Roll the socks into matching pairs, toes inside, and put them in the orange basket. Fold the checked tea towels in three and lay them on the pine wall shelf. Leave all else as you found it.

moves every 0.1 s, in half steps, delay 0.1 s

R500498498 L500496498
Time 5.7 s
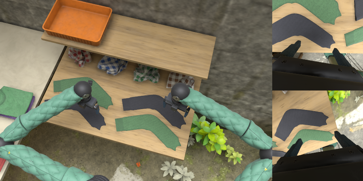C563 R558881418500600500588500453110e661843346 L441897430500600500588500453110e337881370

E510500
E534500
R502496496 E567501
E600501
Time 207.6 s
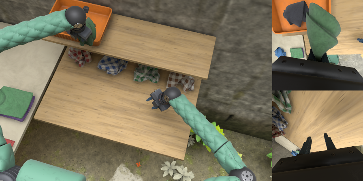C563 R528894435456588520558545432047e620843317 L442800478494597523583517446011e327771424

R534526521517482468504 L486494569497472497500
R534518521515484468500 L491496559497474497500e539506517
R534514523515482466500 L495498554497478497500e541502517
R534512523515482466500 L500504548499486498500e539506517
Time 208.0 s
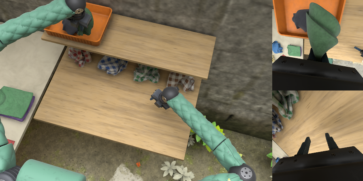C563 R534899439472592526573538444051e619841319 L439799491493598519591514461011e331772426

R534512523512482465505 L499514546499492498500e535516519
R534508523510484465500 L500522542501494498500
R534506523510484465500 L502528539501494496500
R533502526510482465500 L502534535501494498500
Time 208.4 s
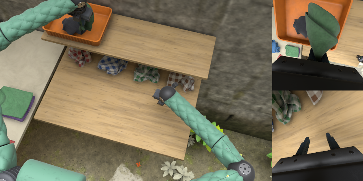C563 R543903445494594533589520459056e618839323 L440803502493598517594513469011e336773428

R533502526511482467503 L503536530499494498500
R527498521510486472500 L503530522499494498500
R521496513508490479500 L500524515
R510496505 L498510507501498498500
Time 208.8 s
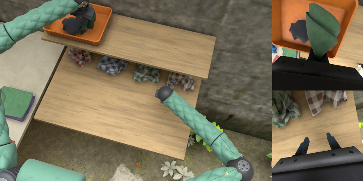C563 R549904450509591540596503471059e617838326 L441811509493598516595511472011e339777431

hold
L497496497
L497496497500498500500
hold
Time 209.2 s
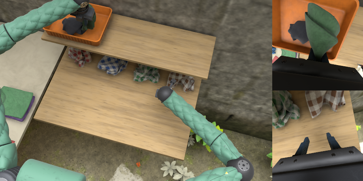C563 R551904451511591541596501472059e617838326 L441812509494598517596511472011e339778431

hold
L498498499
hold
hold
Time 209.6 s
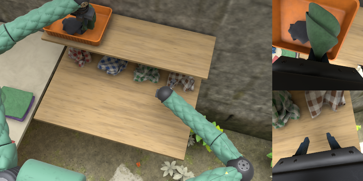C563 R551904451511591541596501472059e617838326 L441812509494598517596511473011e339778431

R498496499499500498500
hold
hold
hold
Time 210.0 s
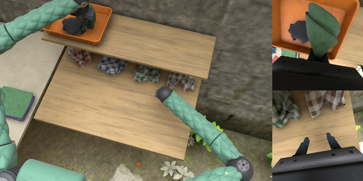C563 R550904451512591540596500472059e617838326 L441812509494598517596511473011e339778431

hold
L498512499e517506507
L498528501
L497536503499498498500
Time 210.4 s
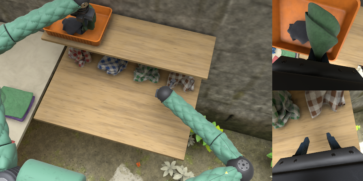C563 R550904451512591540596500472059e617838326 L441814509494598517596511473011e339778431

L497536503
L497536503
L498532501500498500500
L498518499
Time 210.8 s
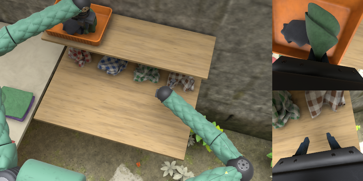C563 R550904451512591540596500472059e617838326 L441822511494599516596510474011e338782432

L499504498
hold
hold
hold
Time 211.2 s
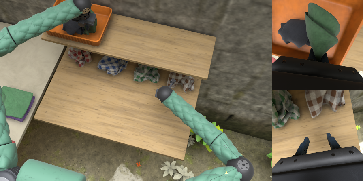C563 R551904451512591540596500472059e617838326 L442824511494599516596510474011e338783433

L497500497
L499504496
L501508496
L503508497499500498500
L505506496
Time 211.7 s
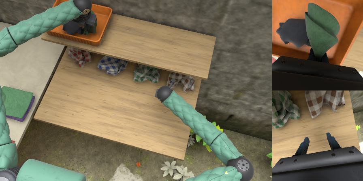C563 R550904451512591540596500472059e617838326 L442825510494599516596510474011e338784433

L505506494
L503506495
L503506495498500499500
L505506496
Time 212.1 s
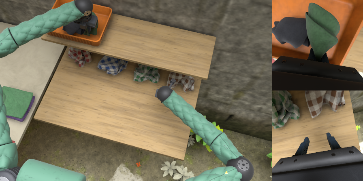C563 R551904451512591540596500472059e617838326 L443827510494599516596510474011e339785433

L507506496e523506508
L505506496
L505504494499500498500
L506502494
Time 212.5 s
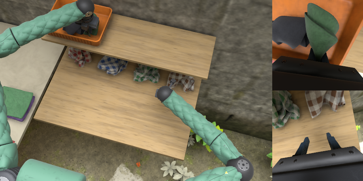C563 R550904451512591540596500472059e617838326 L445829510495599515596509473011e340785434

L506502494499500498500
L507504496498500499500
L507504496
L509504495499500498500
